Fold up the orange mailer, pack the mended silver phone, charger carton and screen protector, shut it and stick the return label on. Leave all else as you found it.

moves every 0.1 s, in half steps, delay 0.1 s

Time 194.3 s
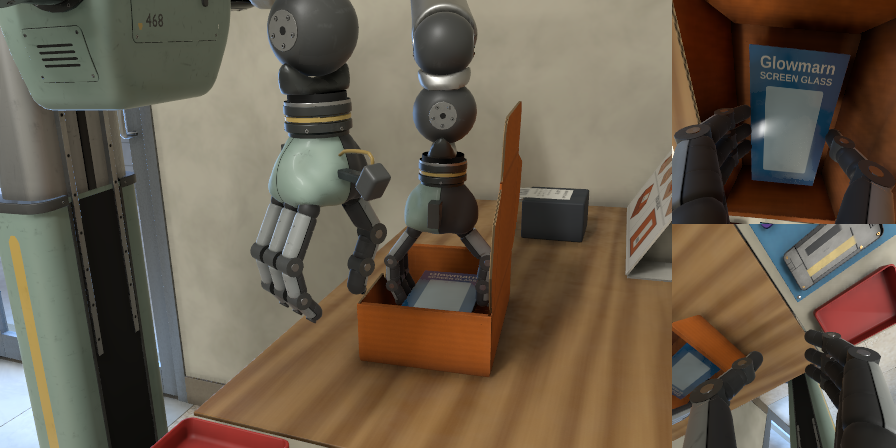C516 R494554388500600500418500442048t500466645i523532647m500532647r477532647e443448348 L528579444497600501594503466087t500559644i523455646m500454647r477454647e535472507

Lt500501500i500499500m500499500r500499500
Li500499500m500499500r500499500
L498494502t500502500i500497500m500497500r500497500
L498472502t500504500i500492500m500492500r500492500e500478500
L500446502t500506500i500489500m500489500r500490500
L500436502t500502501
L498440504t500499501r500495500
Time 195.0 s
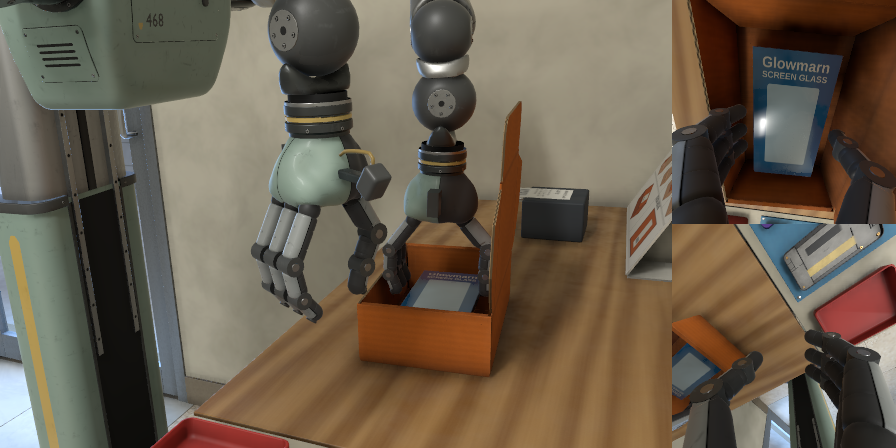C516 R494555388500600500418500442048t500466645i523532647m500532647r477532647e443448348 L528572444497600501594503466101t500563644i523446647m500445647r477445647e535466509

L498462502t500496501
L498486502
hold
hold
hold
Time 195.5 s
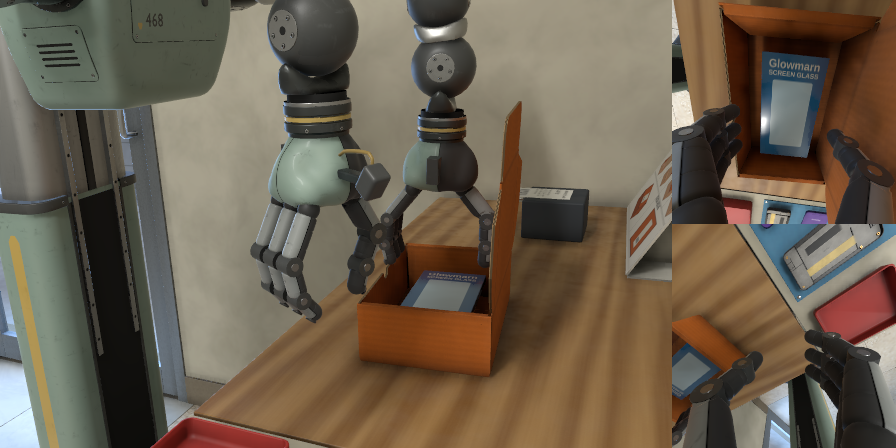C516 R494555388500600500418500442048t500466645i523532647m500532647r477532647e443448348 L528566444497600501594503466101t500560645i523443646m500442647r477442647e535463509

hold
L498498504
L498500506
hold
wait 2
R512488501502482496500t500499500i500501500m500501500r500501500 L504480530500522500500t500496500i500504500m500503500r500503500
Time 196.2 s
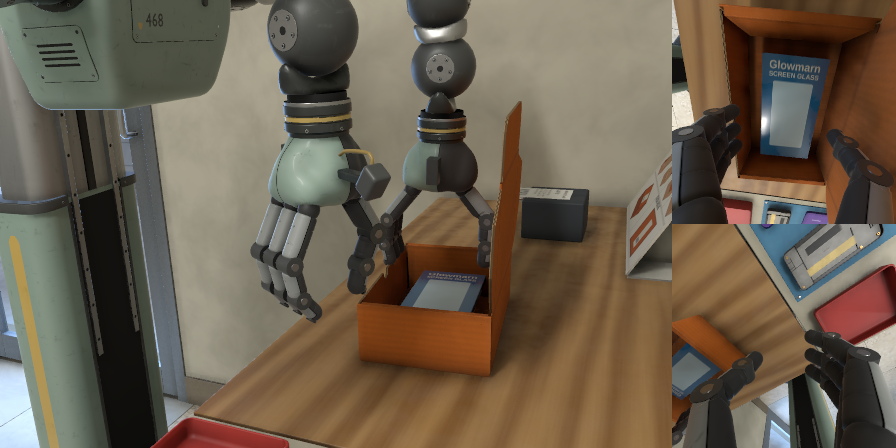C516 R494555388500600500418500442048t500466645i523532647m500532647r477532647e443448348 L528566444497600501594503466100t500560645i523443646m500442647r477442647e536464510

R526480502506462492500 L508460560498544498500t500492500i500507500m500507500r500506500
R532474504507454490500e485508491 L511446582498560496500t500489500i500510500m500510500r500510500
R530476504507456488500e483516489 L513446589498566496500t500490500i500511500m500511500r500511500
R530478502507456488500 L519452581496570496500t500492500i500512500m500512500r500512500
R532478502507456490500 L524462569494570496500t500494500i500512500m500512500r500512500
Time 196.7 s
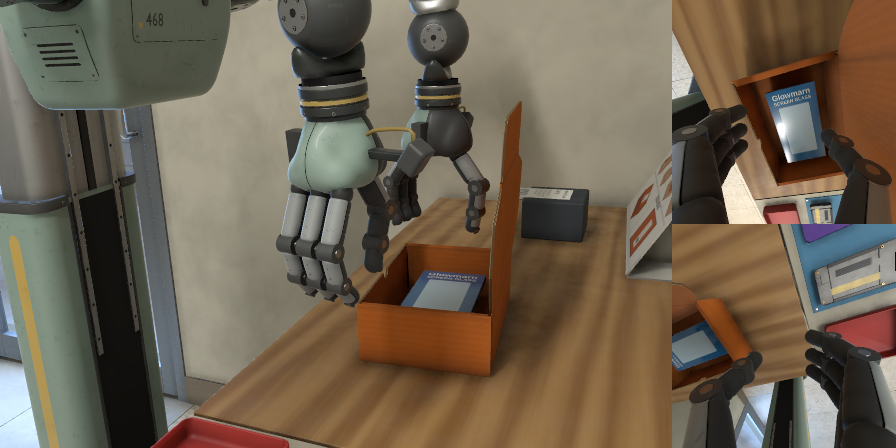C516 R501549388507599507444510418049t500465645i523533647m500532647r477533647e439449346 L531555462500600500567500426080t500550645i523453646m500453647r477452647e537451531

R534478502507456490500 L530470560492570494500t500494500i500512500m500512500r500512500e493470583
R536482504507456488500 L533478552490570495500t500493500i500505500m500505500r500505500e489476579
R537484508509456487500 L537480550488570495500t500492500i500505500m500505500r500505500
R539486510509456487500 L537482548488570495500t500491500m500503500r500504500
R543490510507456488500 L537484546486572495500t500498500i500502500m500502500r500502500
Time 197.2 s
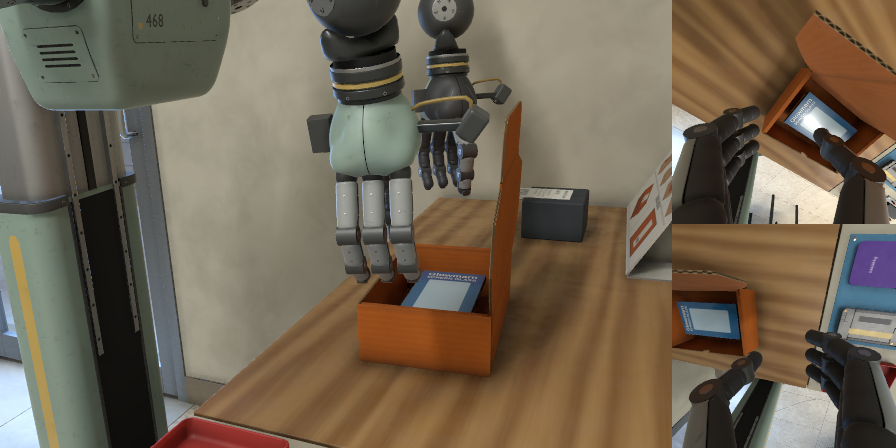C516 R512545389512597519483521404049t500465645i523533647m500533647r477533647e439448346 L540548476502599489507489401060t500542645i523465646m500464647r477464647e534446554

R545494511507456488500 L539486542486570493500t500488498i500508499m500508499r500508499
R547498513509456487500 L540486534486570493500t500498500i500501500m500501500r500501500
R545500515509456487500e539498518 L539488522484570493500t500498500i500501500m500501500r500501500e486500537
R547500515509458487500 L542492502482570495500t500500501i500497500m500498500r500498500
R545500515509460487500 L545496487480568495500i500498500
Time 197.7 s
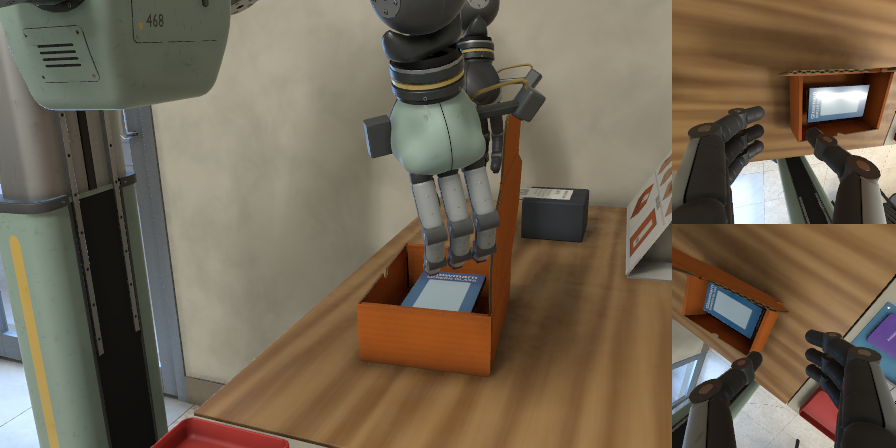C516 R524544393512594533527529408050t500465645i523533647m500533647r477533647e448448350 L550545484496597475444477420050t500536645i523469646m500468647r477468647e530446568

R541502518509466489500 L547500477478566493500t500499500m500499500
R535502522508474492500e544498527 L544500471478564493500
R530500528506482496500 L532498464480554497500
R524500533506488496500 L518498459484538499500
R520500539506494498500 L499502448490520501500
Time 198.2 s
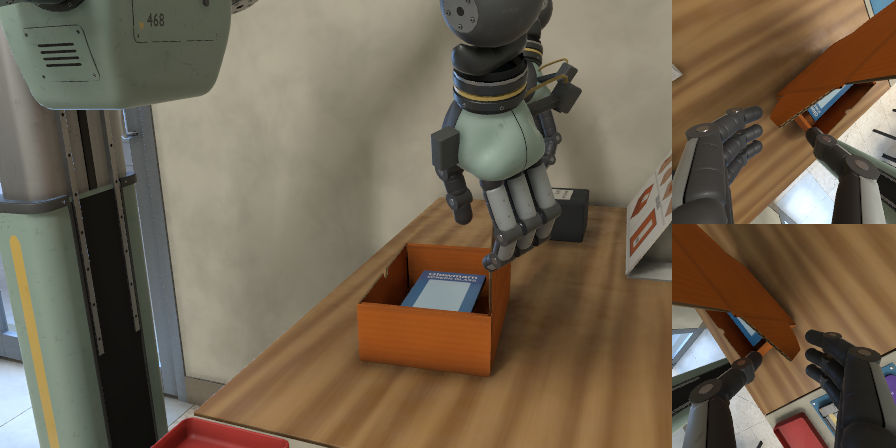C516 R535545400509590542552532421050t500465645i523533647m500533647r477533647e458449356 L562545476481591463411468468050t500535645i523467646m500467646r477467646e533449560

R516502539504498500500 L485502443494506502500
R508500526 L486500461496500502500
L493498486
L496498500
hold
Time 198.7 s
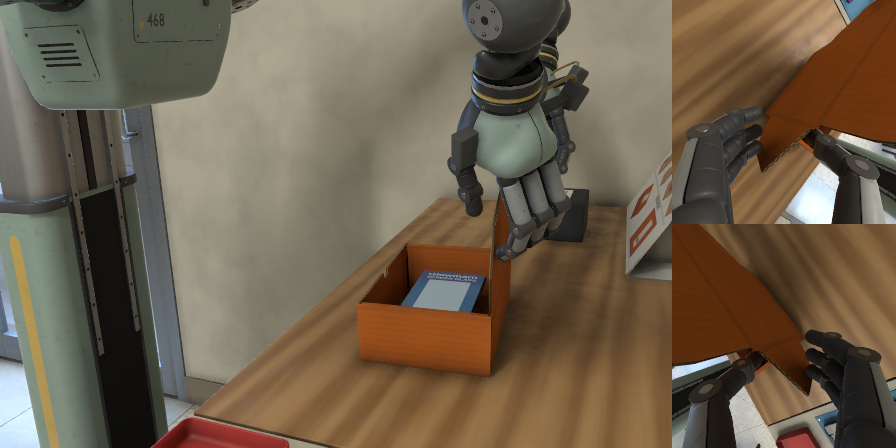C516 R538545406508589545553534422050t500465645i523533647m500533647r477533647e461450358 L560545467478589460410466474050t500535645i523467646m500467646r477467646e535450555

R500498504500504500500 L498498498500498500500
R505502512498514504500 L495502486504486502500
R509504519499526510500 L493504476508474506500
R503502516499538510500 L491502486508462508500
R494500504500546508500 L494500502506454506500
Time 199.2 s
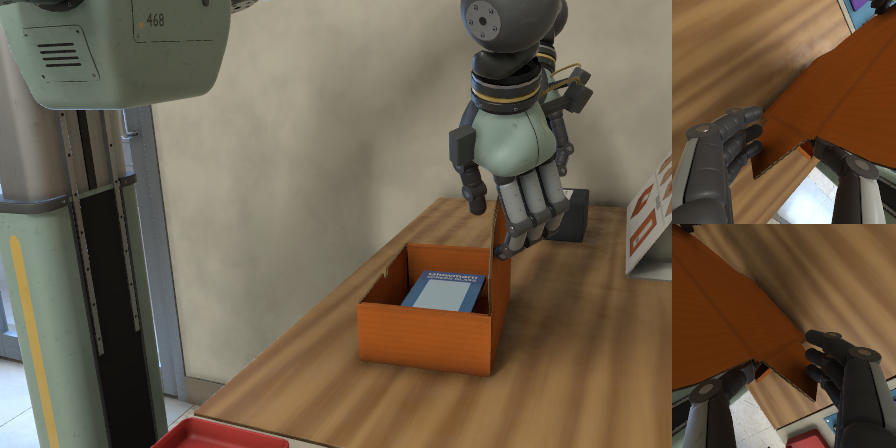C516 R540546409510590543540536416050t500465645i523533647m500533647r477533647e462451359 L559546464481590461415465461050t500535645i523467646m500467646r477467646e535452553

R486498499504550508500 L491498511500450508500
R484498501508548508500 L489498511497450512500
R484500503510550505500r500499500 L489500511497450512500e492516537
R484500503510550503500 L486500507495450510500e490512537
R482500507512550501500 L482500505492448508500e488518541
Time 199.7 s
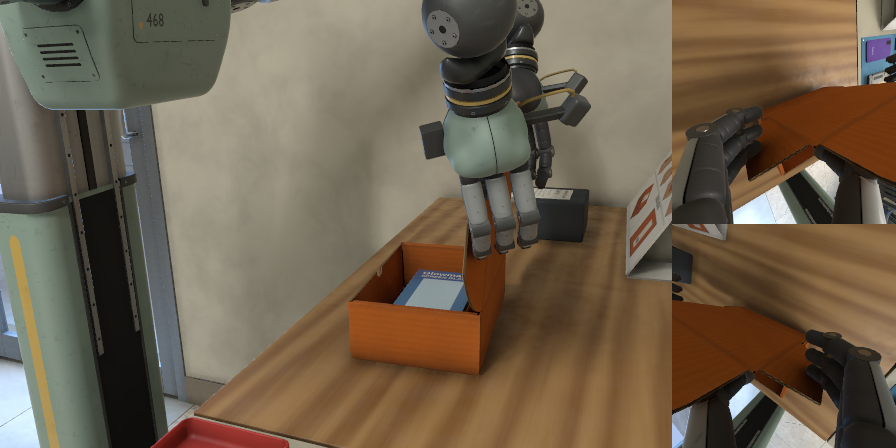C516 R537546409523589540496542409050t500464645i523533647m500533647r477534647e453456351 L558546465492589454445458428051t500536645i523467646m500467646r477466646e533456564

R483500511512552501500t500502499 L480498501492448506500t500499500
R485500519512552499500 L478500495490450507500
R490500527512550497500r500498500 L475500487488450505500
R492500535510544497500 L473500478490454505500
R496496538510534499500 L472498474492464506500t500501500
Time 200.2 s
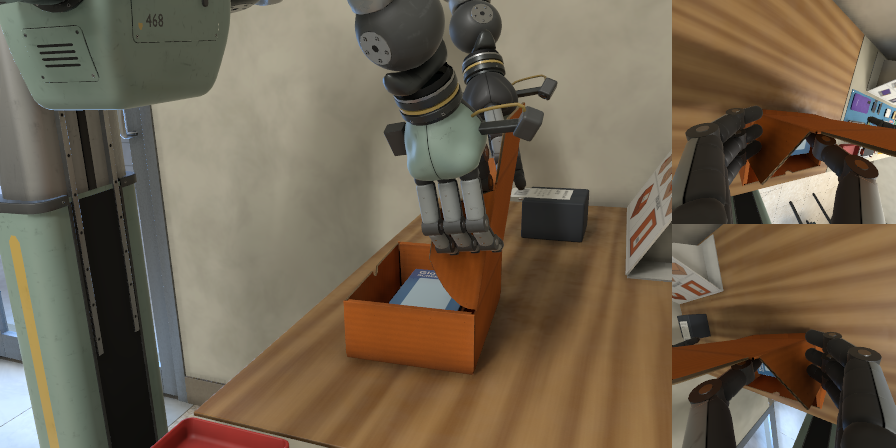C516 R534546413541585533457550425048t500466644i523533647m500533647r477534647e447462347 L552546464511584448485449415048t500533645i523467646m500467646r477466646e531461571

R489480519512514505500e498492500 L482480493495484512500t500502500r500502500
R479462491515496511500t500499501r500497500 L491460519497504518500
R474460471517492515500r500496499 L500460538497508524500r500504500
R474472459521494517500 L507470548494506526500
R475484447527496518500r500496499 L515484557492504533500r500504500
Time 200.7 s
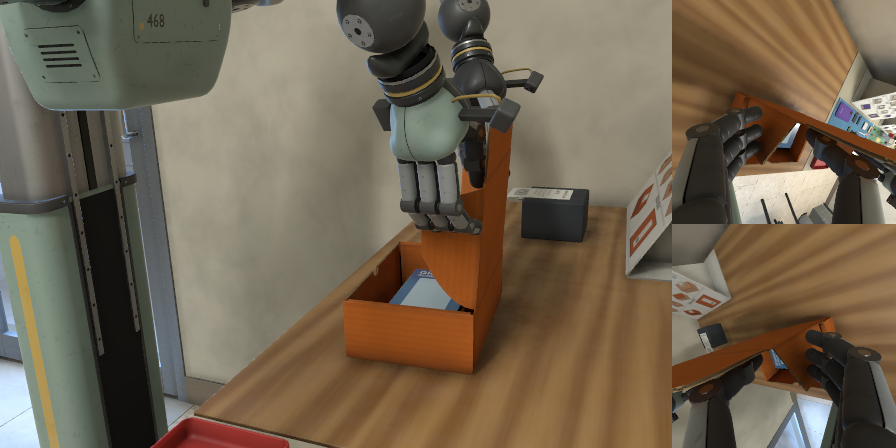C516 R530540412536584541447555435049t500466645i523533647m500533647r477533647e440460344 L550540467502584445500445416049t500534645i523467646m500467646r477466647e527460578

R481492441531500520500 L521494559490502537500
R495500444533504520500r500499500 L529502546488496537500r500501500e493510514
R512508457535510520500r500502501 L536508526486490537500r500499500e504516500
R528514470537514518500 L542512506482486537500
R537518476539518518500 L544518495480482539500
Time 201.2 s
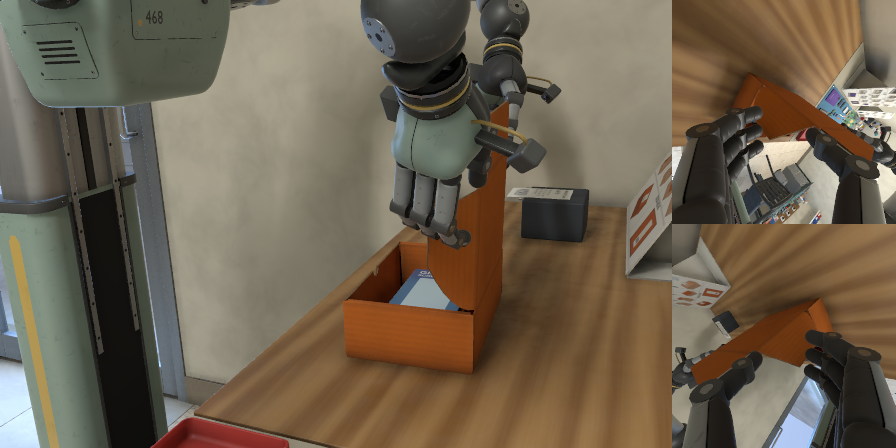C516 R529539399524573564434561456049t500466645i523533647m500533647r477532647e438466343 L557539478478573435523439424050t500534645i523467646m500467646r477468647e525465581

R531514490537518516500r500501500 L529514486482482535500r500499500
R519514509533518514500 L507516482484482531500
R504514532531520512500 L482514473484480529500
R497514544529520510500 L470514468486478527500
R496508532518514505500 L477508479491486517500
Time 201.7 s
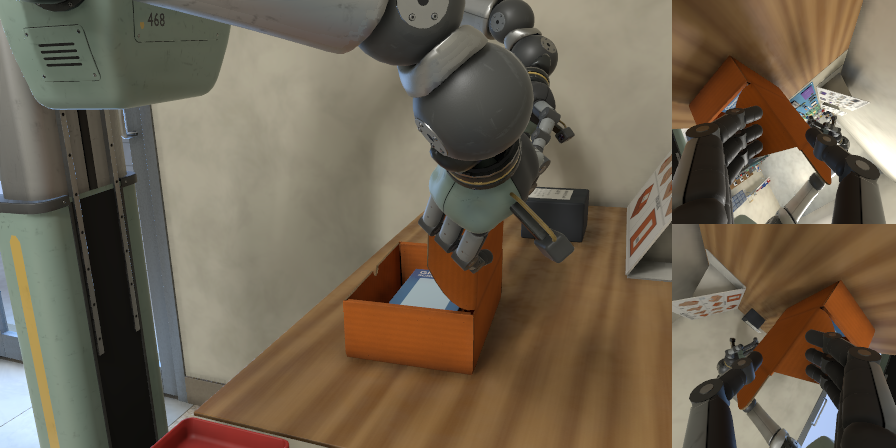C516 R535543402528553580420559488049t500466645i523533647m500533647r477533647e438478343 L560543472470553420554440441050t500535645i523467646m500467646r477467647e526476581

L490502493
hold
hold
L498500500
hold
